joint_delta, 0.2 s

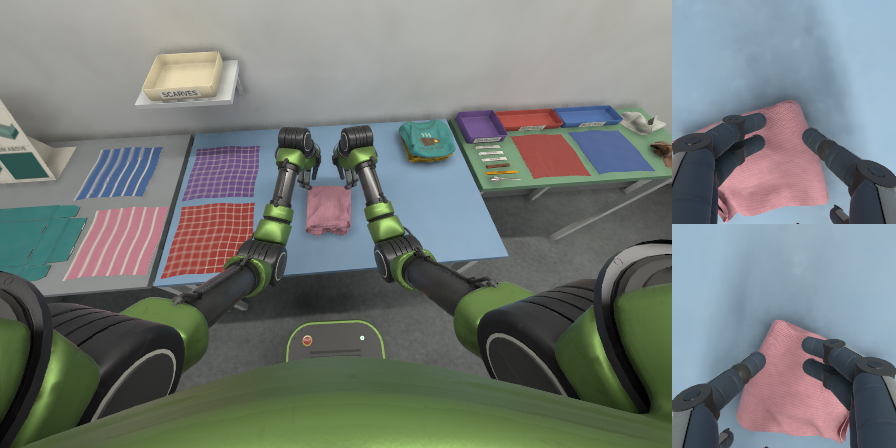R joints -14 30 81 6 -77 169, 661 -65 838, -9 -5 -99, -89 -43 11, 34, tips 0 -26 146, 12 25 147, -12 25 147. L joints -14 30 80 7 -76 167, 665 67 837, -9 5 -99, 88 -45 -10, 34, tips 0 26 146, 12 -25 147, -12 -25 147. Torso joints 552. Base. Camera 100 -3 1539, 47 -2 -88, -4 -100 0

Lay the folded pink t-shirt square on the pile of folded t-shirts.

R497508455497527504499t500500500i500500500m500500500 L496509453492528508499t500500500i500500500m500500500 B500500500
